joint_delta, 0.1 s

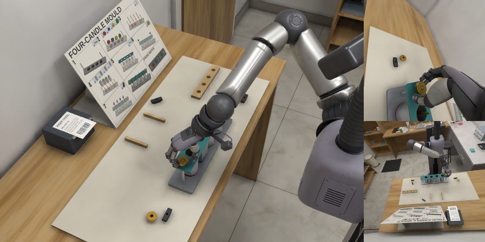R joints 130 26 59 119 -98 -42 62, 437 63 125, 0 -1 -100, 80 60 -1, 32, tips 13 17 104, 20 62 105, 5 62 105, -8 34 53. Torso joints 683. Base. Camera 123 739 1063, 30 -63 -72, -90 -43 0

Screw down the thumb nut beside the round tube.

R400567567436711533004501t500500500i500500500m500500500r500500501 B500500500
